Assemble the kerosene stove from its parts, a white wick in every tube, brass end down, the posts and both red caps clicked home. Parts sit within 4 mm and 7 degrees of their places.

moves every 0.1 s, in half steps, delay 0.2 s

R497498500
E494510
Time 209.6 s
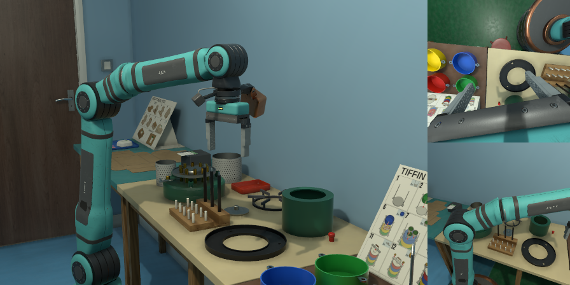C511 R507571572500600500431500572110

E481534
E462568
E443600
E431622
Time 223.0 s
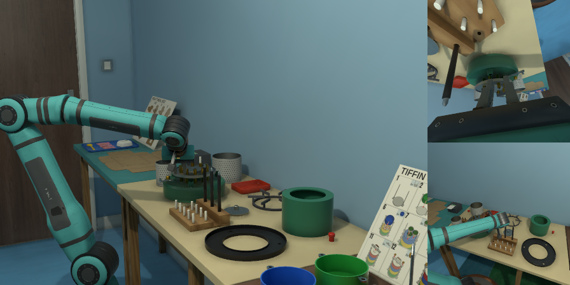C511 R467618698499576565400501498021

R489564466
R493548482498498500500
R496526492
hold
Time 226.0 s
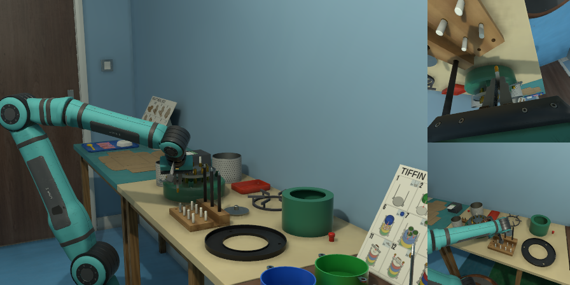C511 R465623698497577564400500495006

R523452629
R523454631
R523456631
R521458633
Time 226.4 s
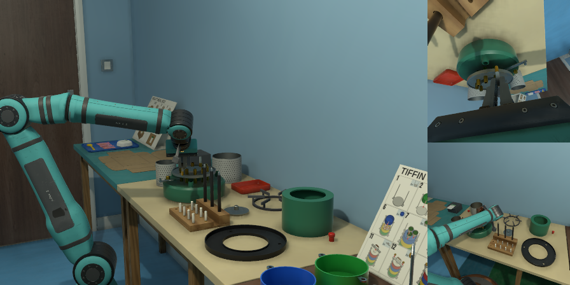C511 R469614719496577564400500494006

R523464631
R521474629
R519494617
R515514595
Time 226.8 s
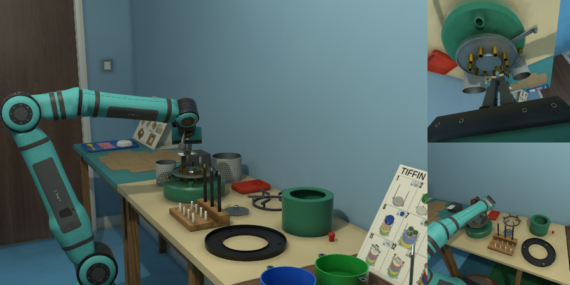C511 R473607741497577564400500495006

R510528565
R504534536
R501526516
R500516504
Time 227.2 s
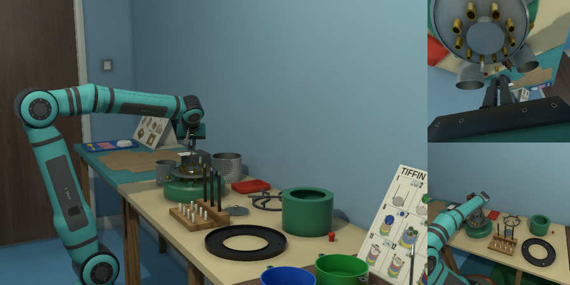C511 R476608759497577564400500494006

hold
hold
hold
hold
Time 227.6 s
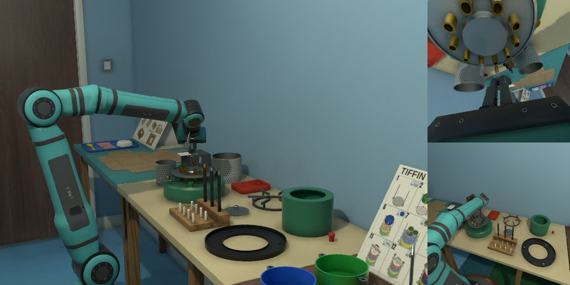C511 R476611761497576565400500495006

R498500500
R498504498
R498510498
R500512498
R500512500
R500512500
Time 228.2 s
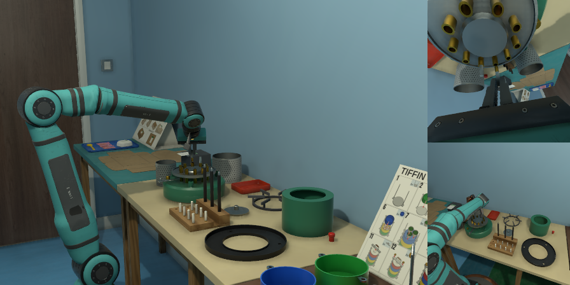C511 R476612761497576564400500495006

R498512498
R498512498
R498512498
R498512498
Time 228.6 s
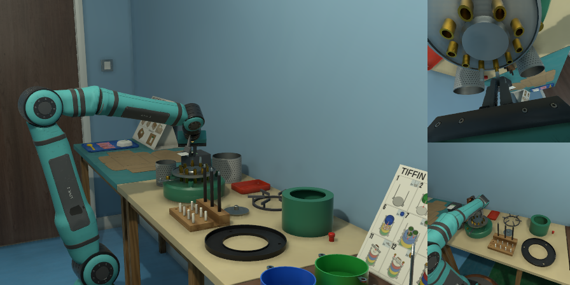C511 R476615761497576564400500495006

R498512498
R498512498
R498510500
hold
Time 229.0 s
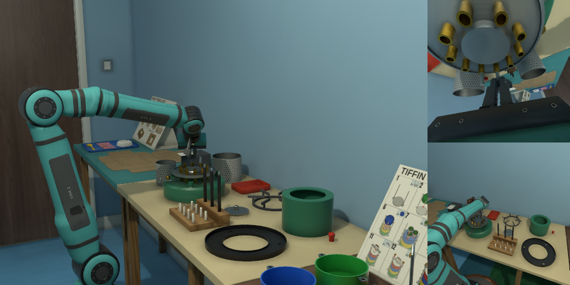C511 R476617761497576565400500495006

hold
hold
R500498498500500500515
hold
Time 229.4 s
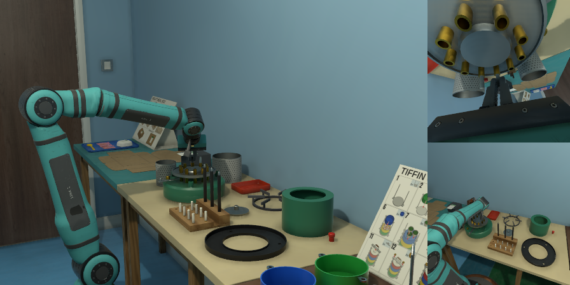C511 R476619761497576565400500495006

hold
R498498500
R498490500
R498476500
R498456494
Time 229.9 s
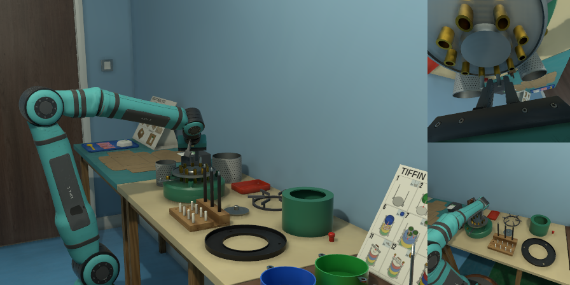C511 R476619761497576564400500495021

R497436484
R494434460
R492444425
R488470395
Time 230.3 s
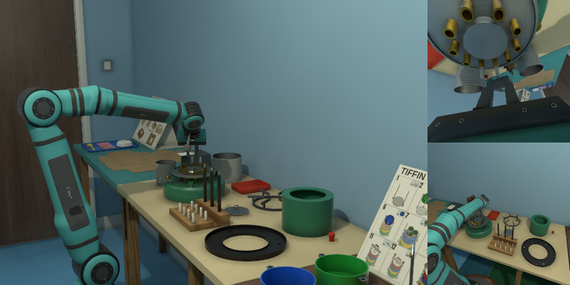C511 R476611759497576564400500495021

R487492377
R485512369
R485522367
R485528365
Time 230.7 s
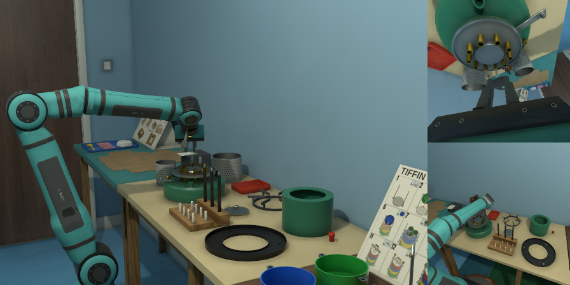C511 R474606742497576565400500495021

R485530365
R485532365
R485532365
R485536367
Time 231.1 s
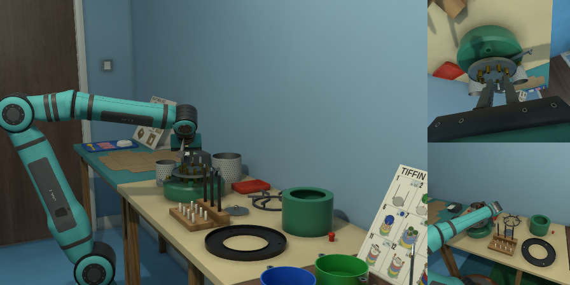C511 R472611720497576565400500495021

R485538367
R487546373
R486554379
R489560399
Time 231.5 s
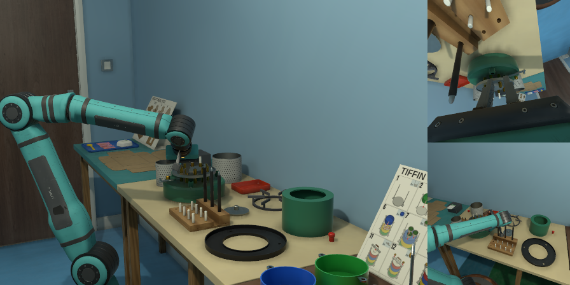C511 R470617698497576565400501495021

R490564421
R495558450
R495548472
R499532486
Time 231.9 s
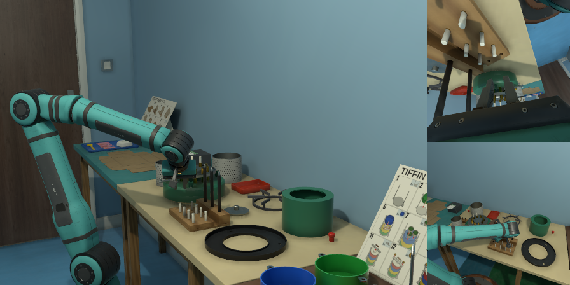C511 R468627682497576565400501495021

R498516494
hold
hold
hold
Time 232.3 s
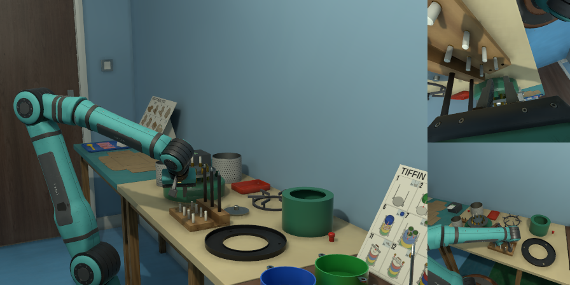C511 R468632679497576565400500495021

R500510498
R500524498
R500538498
R498544498
R498540498
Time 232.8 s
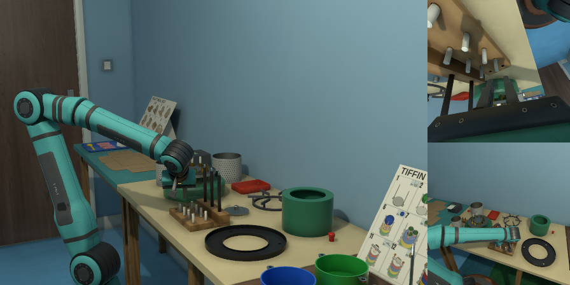C511 R468634679497576564400500495021

R498530498
R500516498
hold
R498502500
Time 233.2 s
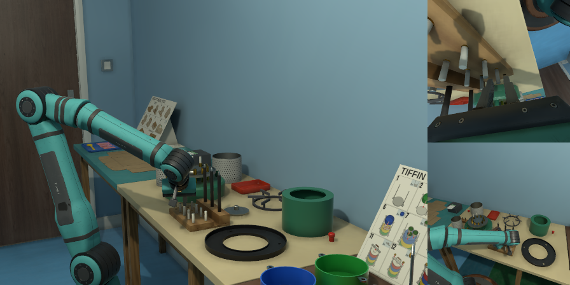C511 R468641679497576565400500495021

R498500500500500500478
hold
hold
hold
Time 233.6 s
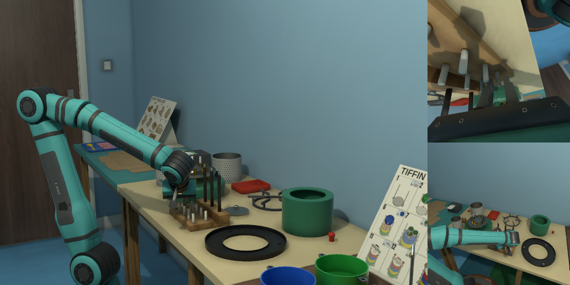C511 R468642679497576564400500495016

R498496498
R498484498
R498466500
R502438506
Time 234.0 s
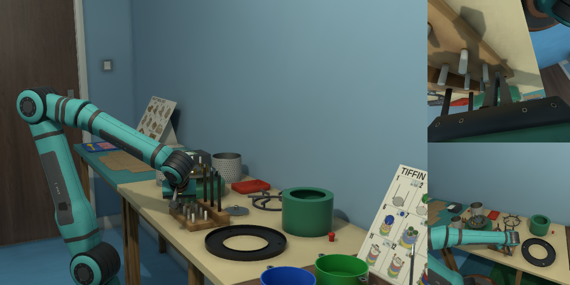C511 R468641679497576564400500495006

R505414514
R510402539
R517402563
R523414587
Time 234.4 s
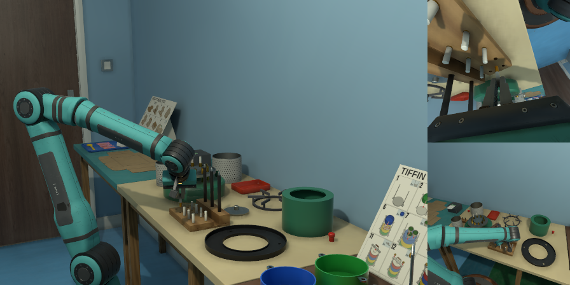C511 R469631681497577564400500495006

R530428602
R532440612
R535450618
R535458620
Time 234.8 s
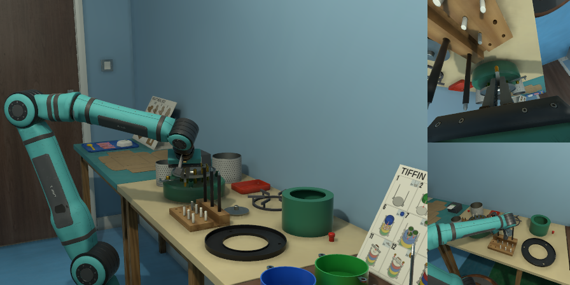C511 R473617695496577564400500494006

R535462622502500500500
R535464622
R535466622
R537468624
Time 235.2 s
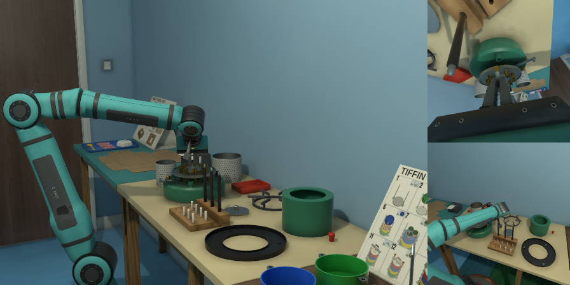C511 R479610715496577563400499494006

R537472624
R535482620
R533496612
R527514592
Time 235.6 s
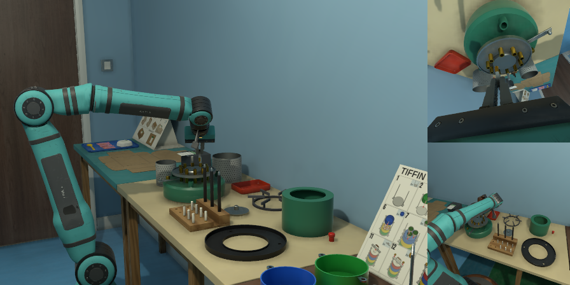C511 R486605739496577563400499494006

R520530569
R512536541
R505532520
R502520506
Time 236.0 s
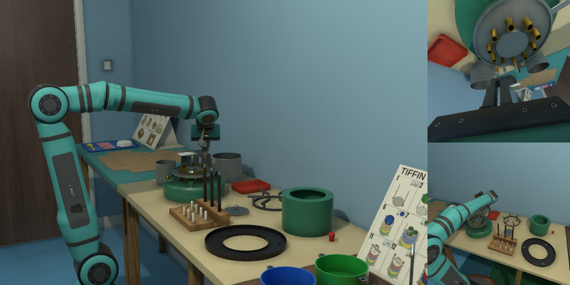C511 R490609752496577564400500494006

hold
hold
hold
R498500498
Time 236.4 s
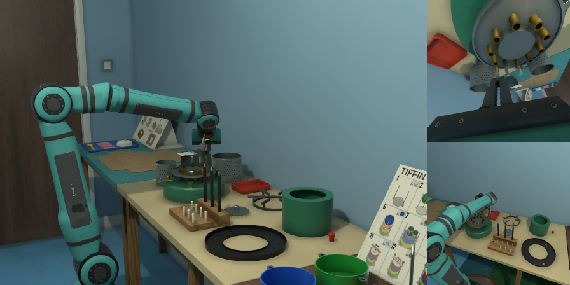C511 R490611753496577564400500494006

R498502498498500498500
R496508498496500498500
R496510498
R498512498
R498512500
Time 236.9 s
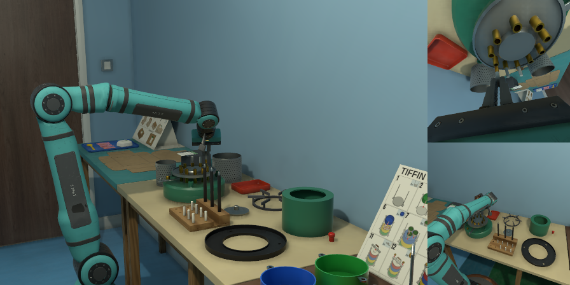C511 R490612753497577563400500494006

R498512500
R498514498
R498512498
R498512498
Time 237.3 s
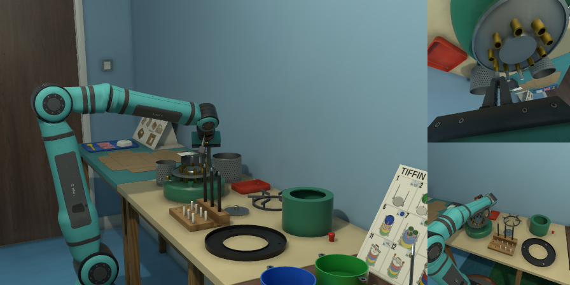C511 R490615753497578563400500494006

R498512498
R498512498
R498512498
hold
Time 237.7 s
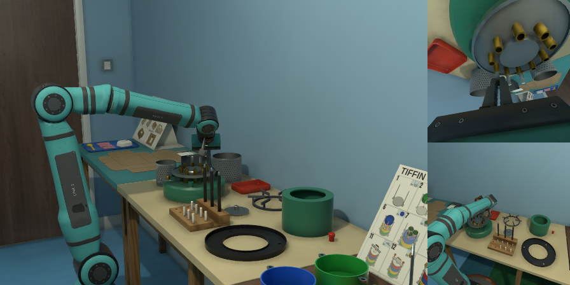C511 R490618753497578563400501494006

hold
hold
hold
R498498498498500500515
hold
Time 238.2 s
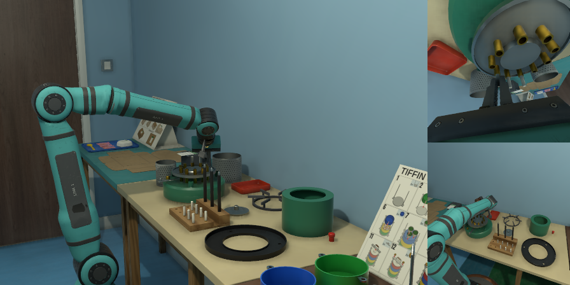C511 R490619753497578563400501494006

hold
R500498500500500500500
R500490500
R498478500
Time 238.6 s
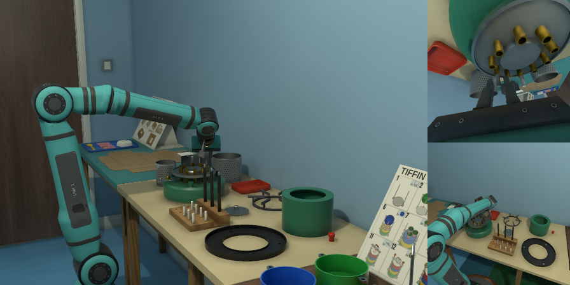C511 R490619753497578562400501494021

R496456494
R495434486
R490426463
R484432431
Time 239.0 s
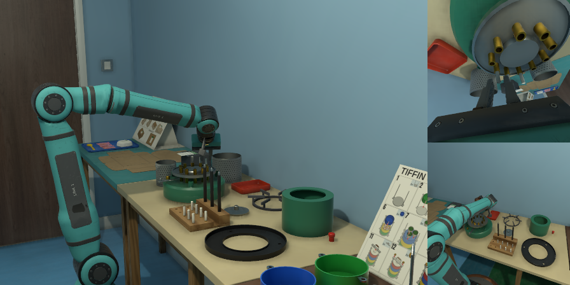C511 R490616753497578563400500494021

R478450401502500500500
R473470380
R471488372
R471500370
